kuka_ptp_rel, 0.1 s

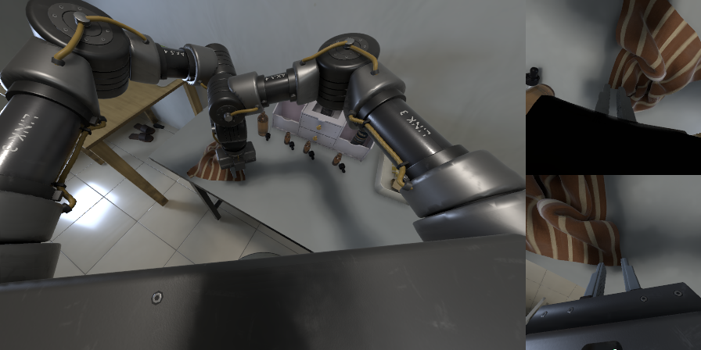R joints 94 -7 -103 89 -76 4 172, 458 46 36, 0 1 -100, 23 -97 -1, 28. L joints 103 0 -125 72 -60 23 -4, 595 71 48, 0 1 -100, -20 98 1, 13. Torso joints 620. Base. Head -5 58. Camera 119 -6 552, 53 -5 -85, -9 -100 0

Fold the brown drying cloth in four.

R: PTP_REL {A1 0.11, A2 0.04, A3 -0.54, A4 -0.02, A5 0.53, A6 0.12, A7 -0.06}
L: PTP_REL {A1 -0.17, A2 -0.55, A3 -0.54, A4 -0.61, A5 0.14, A6 0.48, A7 -1.24}
L: GRIP(12.4)
SET_torso({t1 -1.3})
